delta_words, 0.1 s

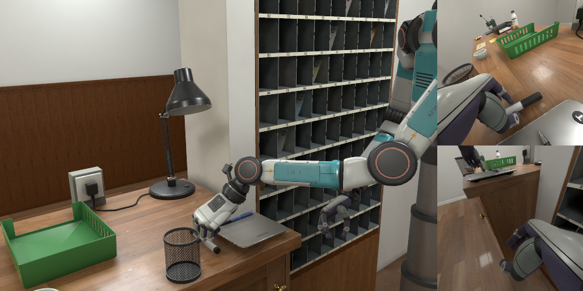R 364 594 1106, 1 73 -68, -98 14 14, 30, tips 15 25 122, 21 70 123, 4 71 122, -12 71 120, -28 72 108. L -53 477 897, -15 95 27, 84 -2 54, 5, tips 15 -30 121, 16 -63 122, 6 -36 85, -9 -31 77, -18 -32 69. Camera 1407, -1 25 97, 100 3 0

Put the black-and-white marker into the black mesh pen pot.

R right 0 tipaway 0 open 1t500500500i500500500m500500500r500500500l500500500 L right 1 down 6 near 1 tipaway 0 close 5t500498499i501501500m500500499r500500498l501500499
